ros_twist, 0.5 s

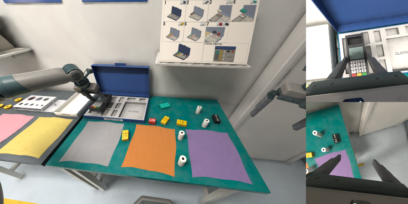R 479 -471 209, 15 -7 -99, -42 -91 0, 128. L 657 443 89, 34 0 -94, 1 -100 0, 78. Base. Head 6 40. Camera 139 9 550, 76 8 -65, 11 -99 0

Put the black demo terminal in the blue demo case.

right_twist: {linear: {x: 0.000, y: 0.000, z: 0.000}, angular: {x: 0.00, y: 0.00, z: 0.00}}
right_gripper: {position: 0.128}
left_twist: {linear: {x: 0.008, y: 0.038, z: -0.028}, angular: {x: 0.00, y: 0.00, z: 0.00}}
left_gripper: {position: 0.068}
cmd_vel: {linear: {x: 0.000, y: 0.000}, angular: {z: 0.000}}
head: {pan: 0.00, tilt: 0.00}
